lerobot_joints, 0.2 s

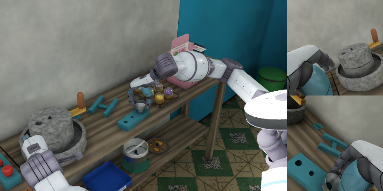R joints 127 59 -65 117 64 -93 61, 769 -262 875, -1 1 -100, 99 -15 -1, 50, tips 21 19 153, 30 90 155, 5 87 155. L joints 131 61 -67 90 103 -52 -3, 901 292 971, 22 -37 -90, -79 47 -38, 119, tips 21 14 152, 29 -130 153, 6 -130 155. Torso joints 158. Base. Camera 359 891 1722, 27 -79 -55, -94 -34 2
{"right_j1.pos": 127.5, "right_j2.pos": 58.9, "right_j3.pos": -65.4, "right_j4.pos": 117.1, "right_j5.pos": 63.7, "right_j6.pos": -92.7, "right_j7.pos": 61.1, "right_grip.pos": 42, "right_thumb_x.pos": 21.2, "right_thumb_y.pos": 18.6, "right_thumb_z.pos": 153.3, "right_index_x.pos": 29.6, "right_index_y.pos": 89.8, "right_index_z.pos": 154.8, "right_middle_x.pos": 5.4, "right_middle_y.pos": 87.2, "right_middle_z.pos": 155.1, "left_j1.pos": 130.8, "left_j2.pos": 60.7, "left_j3.pos": -67.2, "left_j4.pos": 89.9, "left_j5.pos": 103.4, "left_j6.pos": -52.1, "left_j7.pos": -2.8, "left_grip.pos": 100, "left_thumb_x.pos": 21.3, "left_thumb_y.pos": 13.7, "left_thumb_z.pos": 151.8, "left_index_x.pos": 29.5, "left_index_y.pos": -129.5, "left_index_z.pos": 153.2, "left_middle_x.pos": 5.9, "left_middle_y.pos": -129.9, "left_middle_z.pos": 154.7, "t1.pos": 158.3, "forward.pos": 0.0, "left.pos": 0.0, "turn_left.pos": 0.0}

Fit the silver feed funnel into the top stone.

{"right_j1.pos": 128.8, "right_j2.pos": 58.0, "right_j3.pos": -64.5, "right_j4.pos": 116.1, "right_j5.pos": 64.8, "right_j6.pos": -94.2, "right_j7.pos": 60.5, "right_grip.pos": 29, "right_thumb_x.pos": 21.5, "right_thumb_y.pos": 30.2, "right_thumb_z.pos": 152.2, "right_index_x.pos": 29.5, "right_index_y.pos": 83.1, "right_index_z.pos": 153.8, "right_middle_x.pos": 5.6, "right_middle_y.pos": 82.4, "right_middle_z.pos": 153.9, "left_j1.pos": 130.7, "left_j2.pos": 60.7, "left_j3.pos": -67.2, "left_j4.pos": 89.9, "left_j5.pos": 103.4, "left_j6.pos": -52.1, "left_j7.pos": -2.8, "left_grip.pos": 100, "left_thumb_x.pos": 20.9, "left_thumb_y.pos": 14.1, "left_thumb_z.pos": 152.3, "left_index_x.pos": 29.5, "left_index_y.pos": -130.1, "left_index_z.pos": 153.3, "left_middle_x.pos": 5.5, "left_middle_y.pos": -129.7, "left_middle_z.pos": 154.9, "t1.pos": 158.4, "forward.pos": 0.0, "left.pos": -0.1, "turn_left.pos": 0.0}
